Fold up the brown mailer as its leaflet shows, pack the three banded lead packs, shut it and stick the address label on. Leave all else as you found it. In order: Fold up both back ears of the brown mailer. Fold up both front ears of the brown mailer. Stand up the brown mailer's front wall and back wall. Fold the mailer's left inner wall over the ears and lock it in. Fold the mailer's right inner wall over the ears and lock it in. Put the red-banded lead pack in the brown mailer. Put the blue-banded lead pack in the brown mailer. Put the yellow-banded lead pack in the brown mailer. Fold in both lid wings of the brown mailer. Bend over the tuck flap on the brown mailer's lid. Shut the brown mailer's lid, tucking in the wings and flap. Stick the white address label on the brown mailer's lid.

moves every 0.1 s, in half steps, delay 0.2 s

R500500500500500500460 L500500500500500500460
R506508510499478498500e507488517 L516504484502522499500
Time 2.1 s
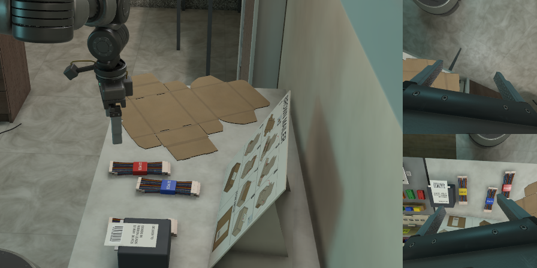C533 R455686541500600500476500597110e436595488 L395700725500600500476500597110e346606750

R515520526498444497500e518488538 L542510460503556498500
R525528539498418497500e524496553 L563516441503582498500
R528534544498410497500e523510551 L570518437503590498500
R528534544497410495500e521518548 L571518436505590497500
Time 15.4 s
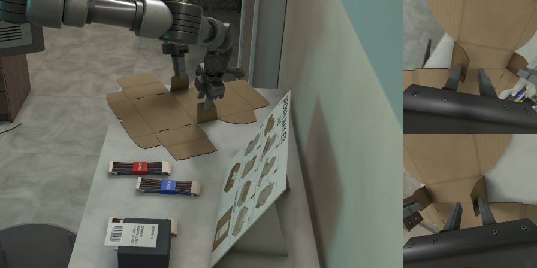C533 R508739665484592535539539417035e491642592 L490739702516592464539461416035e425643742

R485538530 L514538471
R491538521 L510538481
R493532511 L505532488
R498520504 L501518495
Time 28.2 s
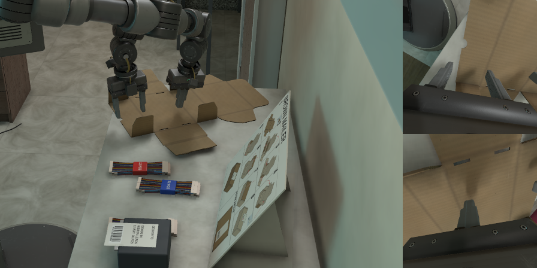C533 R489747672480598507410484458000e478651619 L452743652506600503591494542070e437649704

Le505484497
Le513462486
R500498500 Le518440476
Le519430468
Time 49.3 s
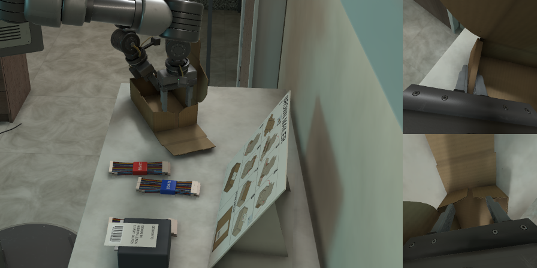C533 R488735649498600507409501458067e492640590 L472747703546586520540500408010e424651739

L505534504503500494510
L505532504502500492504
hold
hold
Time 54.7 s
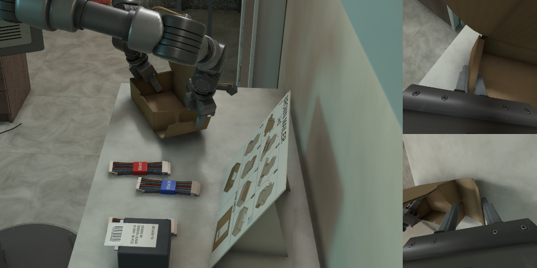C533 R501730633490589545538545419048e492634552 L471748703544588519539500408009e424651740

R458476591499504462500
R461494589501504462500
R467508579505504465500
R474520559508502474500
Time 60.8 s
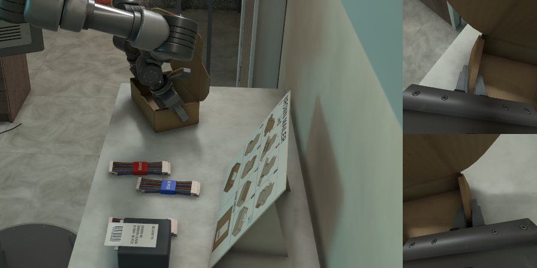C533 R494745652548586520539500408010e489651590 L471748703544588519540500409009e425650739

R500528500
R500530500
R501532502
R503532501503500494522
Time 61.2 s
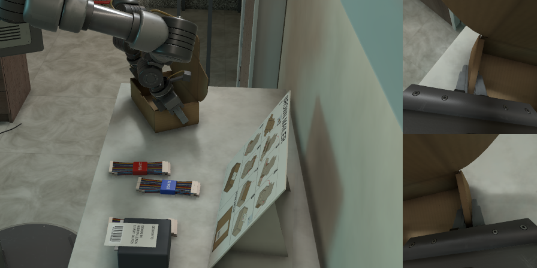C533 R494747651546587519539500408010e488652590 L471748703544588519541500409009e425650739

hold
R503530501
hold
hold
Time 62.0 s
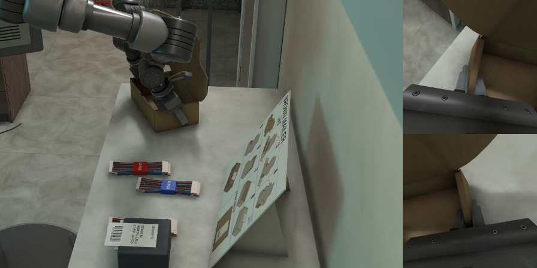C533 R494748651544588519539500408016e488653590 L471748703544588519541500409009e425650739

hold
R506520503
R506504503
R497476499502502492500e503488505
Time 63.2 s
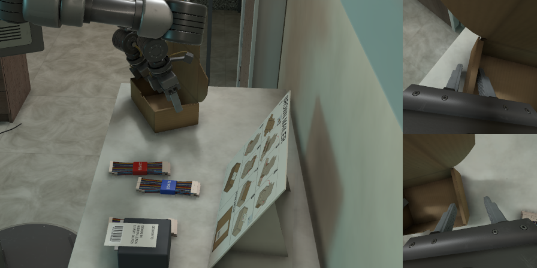C533 R487727638525596514540503408066e494636577 L472748703545587519540499408032e425650739

R442522388491532517500 L480434493497502506500
R435526392492534514500 L464420486494500513500
R434528393491534512500 L460422484495500515500
R436528394491534512500 L471442486495500512500
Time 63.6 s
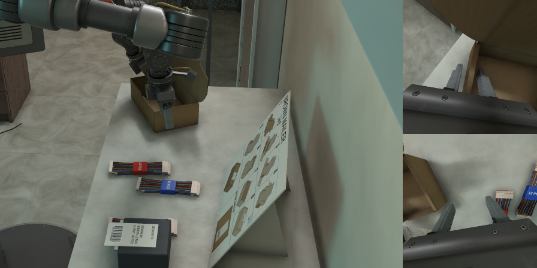C533 R480728615509599508524506403066e493636557 L471741703544588518539500408032e425646741

R440526401491532512500e477514432 L486470492
R454520425494524510500e480506445
R476510463e488502472 L498500501
Re496502493
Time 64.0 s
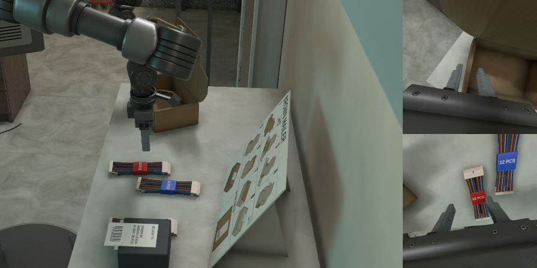C533 R467733594502600501501501400066e488640543 L465729700538591515539500408032e426638743

hold
hold
hold
hold
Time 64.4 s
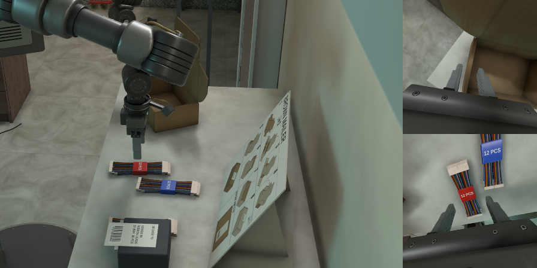C533 R464734590500600500496500400066e487640539 L465729700538591515539500408032e426638743

L499500498
R499500498 L496498498
hold
hold
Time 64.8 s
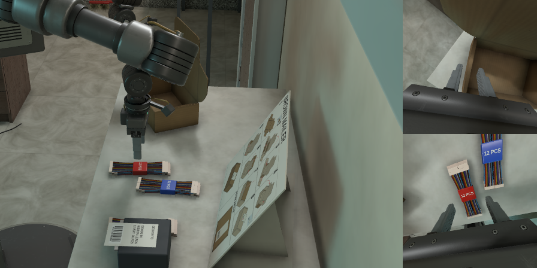C533 R464734590500600500496500400066e487640539 L465729700538591516539500408032e426638743

hold
R500534507 L466488529486502512497e464478558
R501566513 L432474558471504526497
R499576514 L416466574464504530500
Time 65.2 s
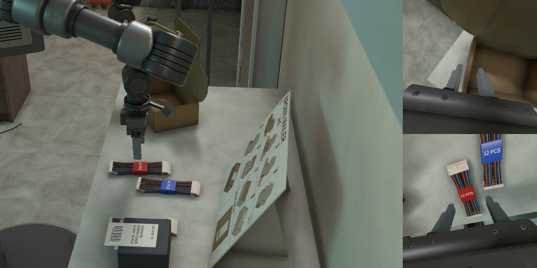C533 R464734589500600500496500400066e487640539 L464729700538591515539500408032e426638743

R500558512 L424472565467504526500
R499546503 L453482539479504516500
R501542497500502500477 L482490513
R502528496
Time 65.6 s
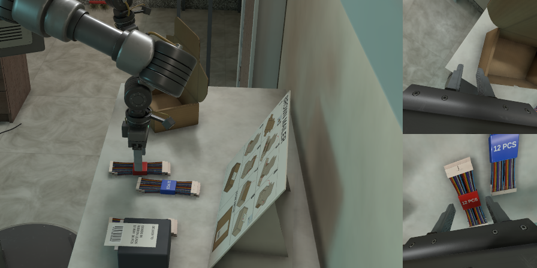C533 R464747592500600500496500400066e485648541 L451724712522598496538488408029e410632763

L502500499
hold
hold
hold
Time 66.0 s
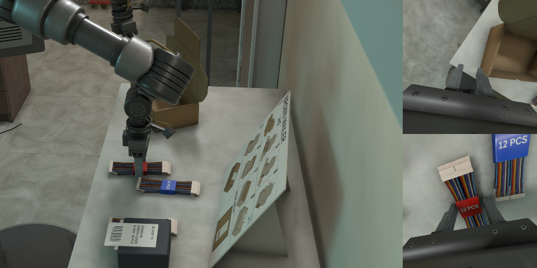C533 R465752591500600500495500400051e484652542 L449723713518598493537486408029e406631766

R499500498
hold
R500492500
R498448504
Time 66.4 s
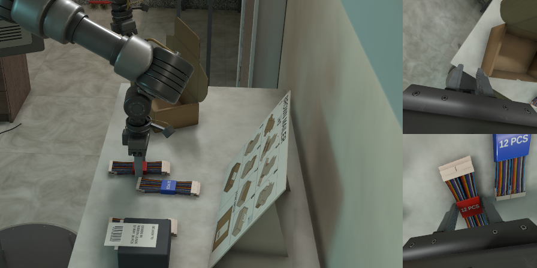C533 R464752592500600500495500400051e484652542 L449723714519598492537486408029e406631766

R496402509500502500500
R488382532500512500500e535426540
R485390557500526500500e545416585
R497422578498540501500e541428610
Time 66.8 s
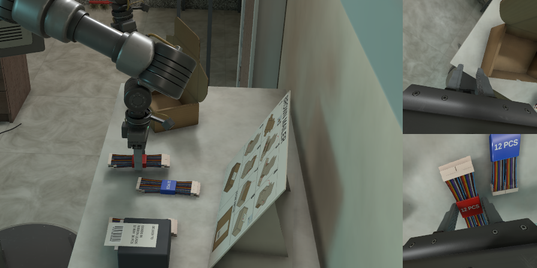C533 R464743592500600500495500400050e486647542 L449723714518598493537486408029e406631766

R516454588498550501500e527452602
R537478596498556501500e517474589
R552492595500556500500e509488576
R560498592500558500500e505492569
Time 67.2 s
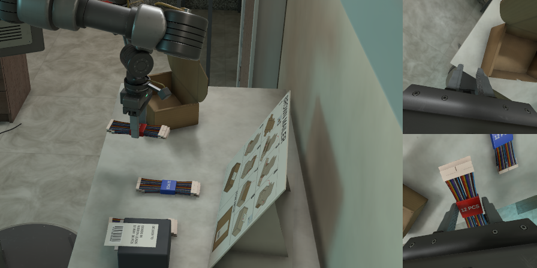C533 R464727606500600500471500404050e493634559 L449723714519598492537486408029e406631766

R561500594502560499500
R553498599502558499500
R540500606502554499500
R519500616500542500500e488500606
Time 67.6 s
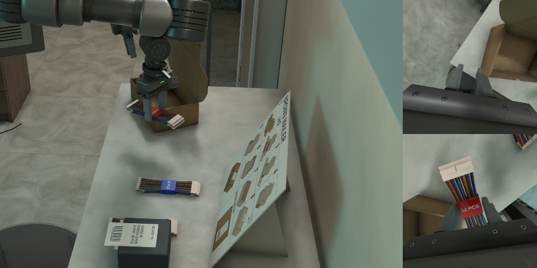C533 R475726624499600500436499423050e495632573 L449723713519598493537486408029e406631766

R500500625499532498500e479486628
R485500631501524497500e469490631
R478500630501522497500e460500627
R475500621500520500500
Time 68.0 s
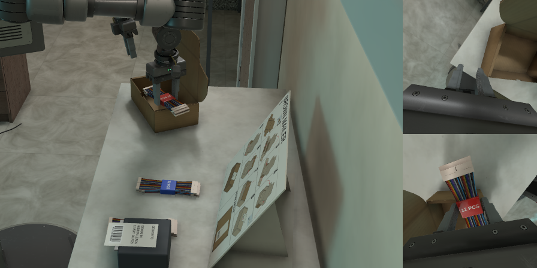C533 R480726647499600500416499447050e493632594 L449723713518598493537486408029e406631766

R479500600500516500500
R487500561503510501500
R494500522502504499500
hold
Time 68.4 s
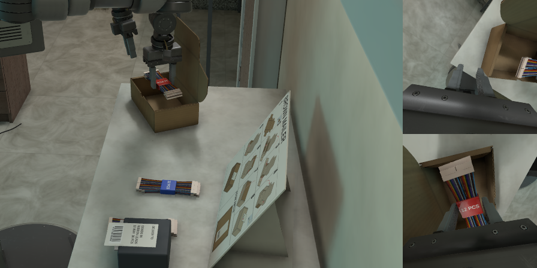C533 R476726671500600499409499459050e484632617 L449723714519598492537486408029e406631766

hold
hold
hold
hold
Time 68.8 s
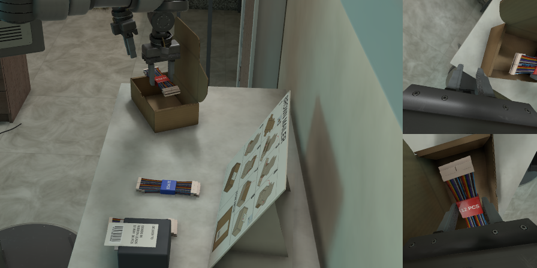C533 R475726673500600500408500461050e483633619 L449723713519598493537486408029e406631766

L498500501
L498500501
hold
hold
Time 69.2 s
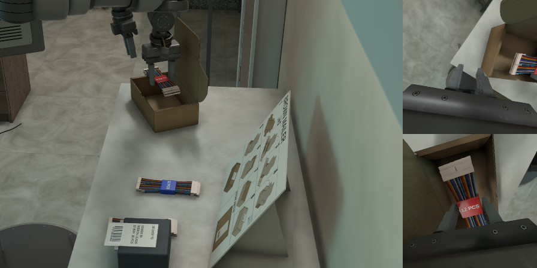C533 R475726674500600500408500460050e483633619 L449723714519598492537486408029e406631767

R501536502
R501572502
R498590501500502500500
R501580502
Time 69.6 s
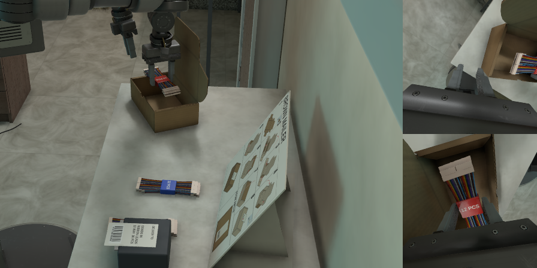C533 R475728674500600500408500460050e483634619 L448723714519598493537486408029e406631767

R500564500
R500550500
R499540498
R498534501500500500516 L500500500
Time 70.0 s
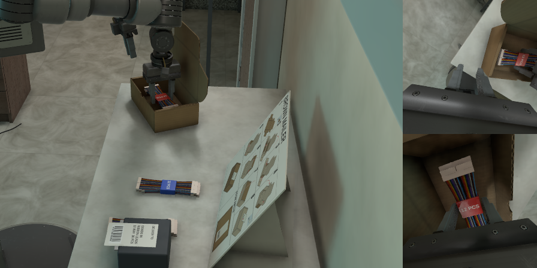C533 R475744674500600500408500461050e479645621 L449723714518598493537486408029e406631767

R500520500
R500508500
hold
hold
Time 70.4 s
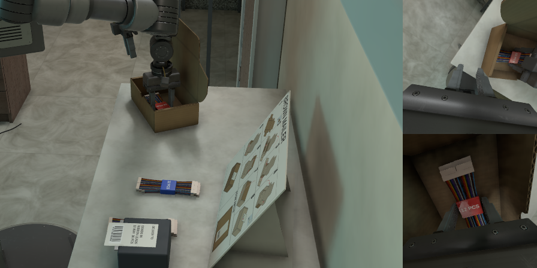C533 R475751674500600500408500461050e476650622 L449723714519598493537486408029e406631767

hold
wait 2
R500490500
R500450500e517460493
R500404496e530430485
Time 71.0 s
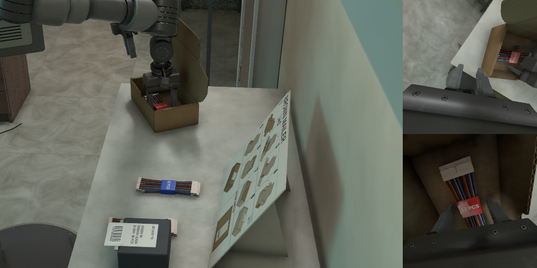C533 R475751674500600500408500461066e476650622 L448723714519598493537486408029e406631767

R503382482500496500500e540416470
R509392460500492500500e544424452
R519432425500484500500
R528468392500476500500
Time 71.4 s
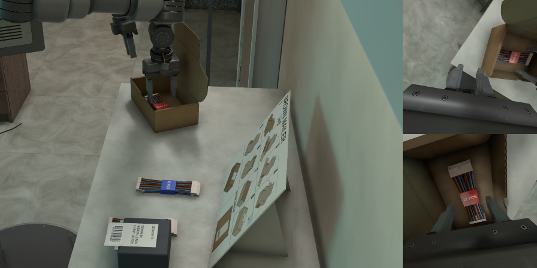C533 R475736673500600500408500460066e482639619 L448723714518598492537486408029e406631767

R533490373498472501500
R532492368499472503500
R525496372499470503500e529478382
R518498372500466500500
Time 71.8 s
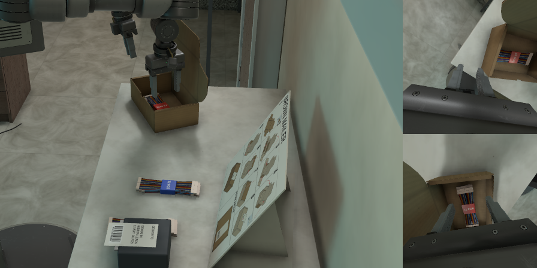C533 R480727654501600500415501448066e491631601 L448723714519598492537486408029e406631767

R506500370500460500500
R497502370500456500500
R493504368498452501500
R493504368498450501500
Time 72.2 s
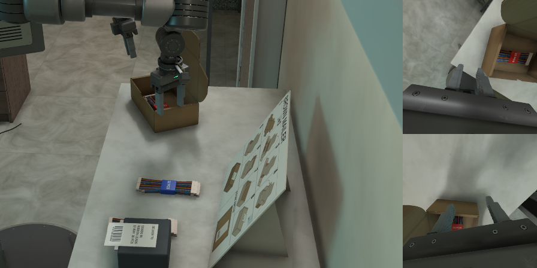C533 R484726629500600501429501430066e495628576 L448723714519598492537486408029e406631767

R491506369500450500500e478488374
R492506371500452500500
R495510371500452500500
R501516374498454501500
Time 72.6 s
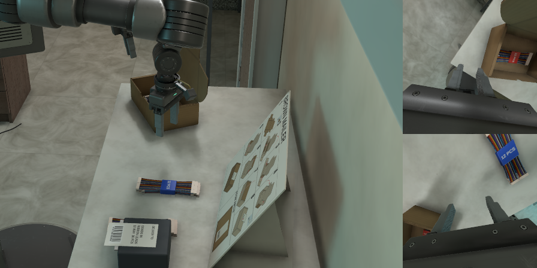C533 R482727603500600501456500410066e493626552 L449723714518598492537486408029e406631767

R511530392500460500500
R522538414499470498500
R518530448499482498500
R510512481
